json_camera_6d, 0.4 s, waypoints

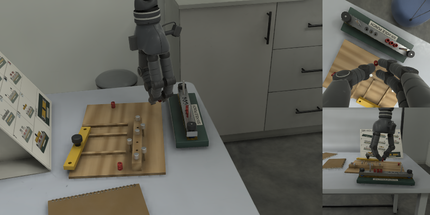R -13 -34 1013, 10 90 43, 47 34 -82, 2, tips 0 -13 176, 15 13 178, -15 10 178. Camera 553, -3 -88 -48
{"arm": {"position": [-0.013, -0.034, 1.013], "rotation": [0.879, -0.278, 0.388, 0.468, 0.339, -0.816], "gripper": 0.002, "thumb": [0.000, -0.013, 0.176], "index": [0.015, 0.013, 0.178], "middle": [-0.015, 0.010, 0.178]}}

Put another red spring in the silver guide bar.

{"arm": {"position": [0.032, -0.061, 1.043], "rotation": [0.577, -0.421, 0.700, 0.810, 0.187, -0.555], "gripper": 0.000, "thumb": [0.000, -0.012, 0.176], "index": [0.015, 0.011, 0.178], "middle": [-0.015, 0.010, 0.177]}}
